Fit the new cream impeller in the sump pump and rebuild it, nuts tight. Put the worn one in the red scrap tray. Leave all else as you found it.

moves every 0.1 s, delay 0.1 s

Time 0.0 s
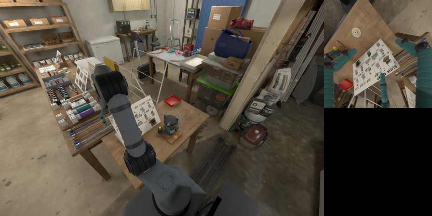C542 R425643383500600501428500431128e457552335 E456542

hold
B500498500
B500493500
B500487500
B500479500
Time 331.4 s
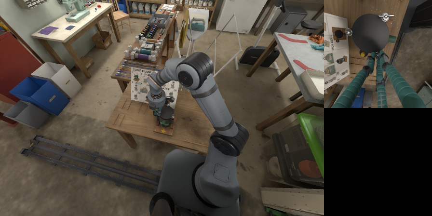C557 R490675355500600501554501416015e522562325 E515557

R500499502500558500500
R500499502500558500500
R500499502500559500500
R501499502500559500500
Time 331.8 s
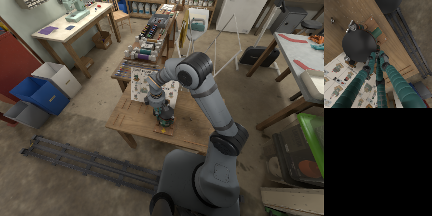C557 R490675355500600500471500404015e522562326 E515557

R501499502500559500500e503502500
R501499502500559500500
R501498502500558500500
R501498501500559500500
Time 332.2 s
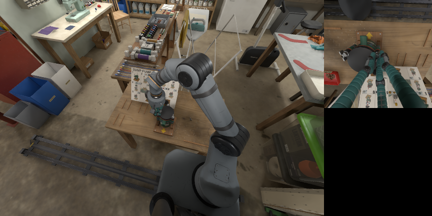C557 R490676356500600500408500460015e522563326 E515557

R501498501500559500500
R501498501500559499500
R502498501501558499500
R502498501501558499500
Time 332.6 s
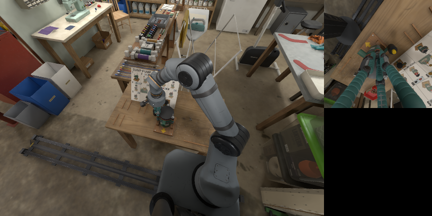C557 R490676356500600499410500544015e522563326 E515557

R501498500501558499500
R501498500501560499500
R501497500500559499500e503503498
R501497500500558499500
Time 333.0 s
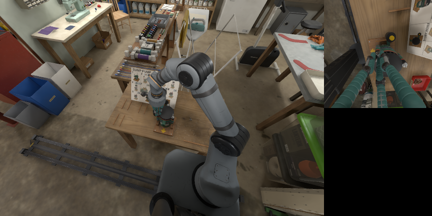C557 R490676356499600500476500597015e523563326 E515557

R501497500500555499500
R501497500500535499500
R501497500500515499500
hold
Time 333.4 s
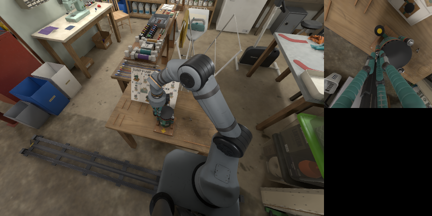C557 R490676355499600500544500590015e524564325 E515557

hold
R501497500500501499529
hold
hold
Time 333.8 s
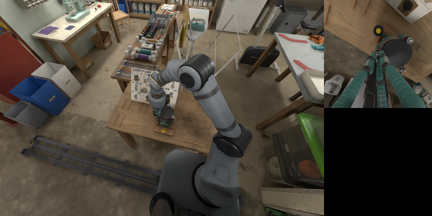C557 R490676355499600500547500588016e524563325 E515557

hold
R499501500
hold
hold
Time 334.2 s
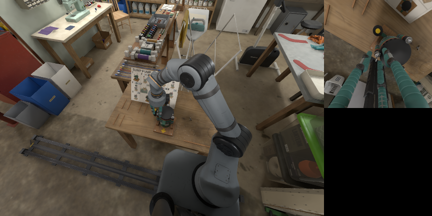C557 R490675356500600500547500588044e524563325 E515557

hold
hold
hold
R500496500
R501491500500499500500
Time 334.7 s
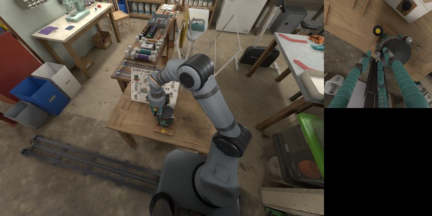C557 R490675356500600500547500588044e523563325 E515557

R504486500500495500500
R508483502500490500500
R517484504500478500500
R526488506499466500500
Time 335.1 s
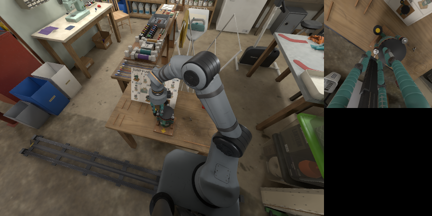C557 R492669356500600501537500593044e526560323 E515557

R534494508499454500500
R539499509500446500500
R542502509500443500500
R544503509500441500500
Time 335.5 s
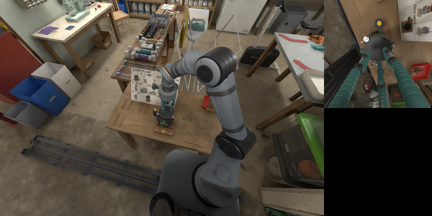C557 R508667359500600500468500595044e535557323 E515557

R543502510499441500500
R542502510499441500500
R541504509500441500500
R540506509500441500500
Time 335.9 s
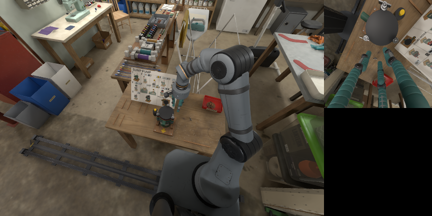C557 R526668364500600500407500536044e547556324 E515557

R537511508500441500500
R532519507500441500500
R526528506500441500500
R521534504500441500500
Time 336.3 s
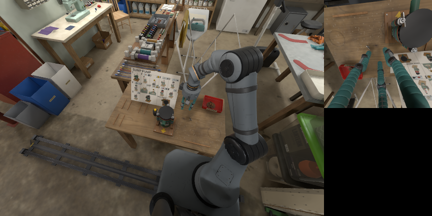C557 R541674367500600500413500451044e555558327 E515557

R518537504500442500500e507524516
R517539503500442500500e507527515
R518540503501441500500
R518539504501441501500
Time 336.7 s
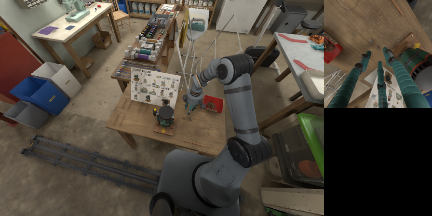C557 R549690368500600499480499402044e559568334 E515557

R517539504500443501500
R516540504500446500500
R514537503501456500500
R510533502501467500500
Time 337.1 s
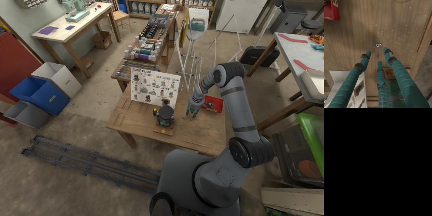C557 R556708370500600499558499419044e562581342 E515557

R506525501501481500500
R502517500501491500500
R500508500501497500500
hold
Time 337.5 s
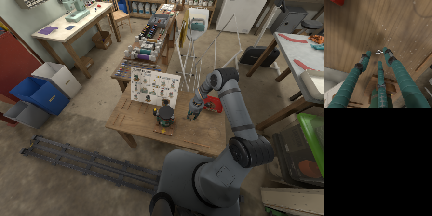C557 R559717370500600500577500436044e563590346 E515557

hold
hold
hold
R501502498500501500500
R502505496500503500500
